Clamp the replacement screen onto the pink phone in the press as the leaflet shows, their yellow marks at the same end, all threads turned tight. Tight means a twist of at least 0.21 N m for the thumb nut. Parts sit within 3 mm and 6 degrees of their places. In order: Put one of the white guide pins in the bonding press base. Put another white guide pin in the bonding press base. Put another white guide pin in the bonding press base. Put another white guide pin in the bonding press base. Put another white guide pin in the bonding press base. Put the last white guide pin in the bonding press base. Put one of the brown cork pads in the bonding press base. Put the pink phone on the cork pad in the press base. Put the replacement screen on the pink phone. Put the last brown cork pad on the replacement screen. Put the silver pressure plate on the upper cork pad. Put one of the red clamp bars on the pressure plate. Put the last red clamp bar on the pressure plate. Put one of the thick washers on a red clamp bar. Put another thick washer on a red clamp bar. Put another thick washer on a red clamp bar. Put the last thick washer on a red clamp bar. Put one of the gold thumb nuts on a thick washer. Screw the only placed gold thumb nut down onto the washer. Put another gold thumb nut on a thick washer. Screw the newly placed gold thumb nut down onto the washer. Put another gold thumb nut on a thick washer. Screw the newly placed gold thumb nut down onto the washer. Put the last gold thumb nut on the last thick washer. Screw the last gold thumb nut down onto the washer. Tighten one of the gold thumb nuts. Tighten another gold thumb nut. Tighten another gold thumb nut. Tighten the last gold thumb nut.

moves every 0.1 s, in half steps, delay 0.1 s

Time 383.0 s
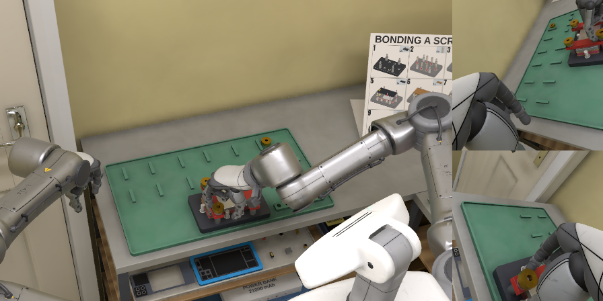C544 R521779488498600501415498552030t514521634i516586636m506547580r489544571e630717499 L446761477500600500457500410026t514479634i516419636m506454580r489457571e424693369

R537496505
R533496494i501489499
R525498482i502490499
R513500475i502491499
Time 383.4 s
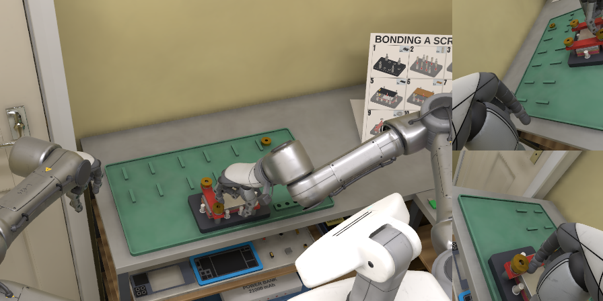C544 R527779489498600501415498553028t514521634i515582635m507547580r489544571e636717498 L446761477500600500457500410026t514479634i516419636m506454580r489457571e424693369

R501500470
R490498471i501498500
R480500474i500501501
R474500478i500504501
